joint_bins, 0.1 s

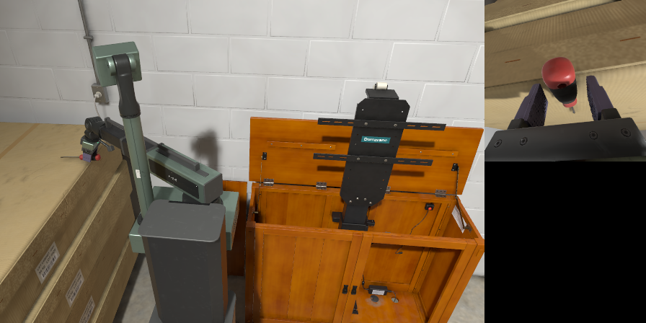R joints -57 146 146 11 -74 -37, 429 640 1131, -1 34 -94, -100 -4 -1, 58. Torso joints 833. Base. Camera -987 -273 2097, 83 10 -55, 12 -99 0

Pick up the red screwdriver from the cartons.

131 123 123 145 143 119 156 128 128 128 128
